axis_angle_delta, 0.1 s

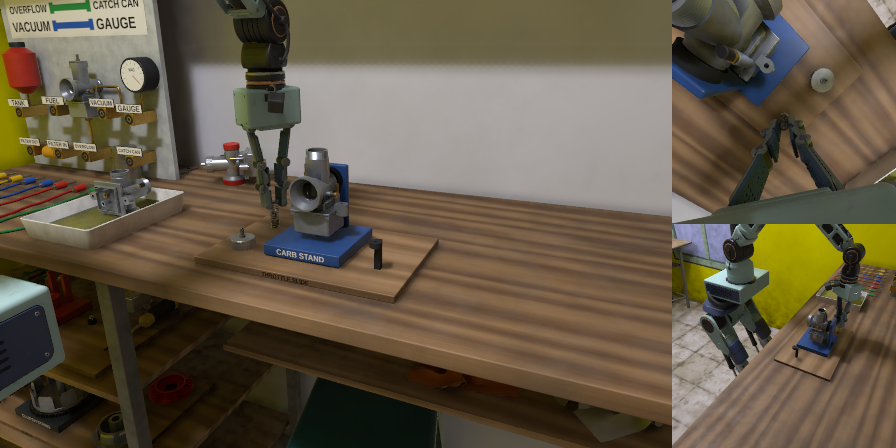R 561 -55 72, 0 0 -100, -84 55 0, 15. Camera -167 -513 328, 85 40 -34, 42 -91 -2

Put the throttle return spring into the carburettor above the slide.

position: 0.0 0.0 0.3; gripper: 1.0
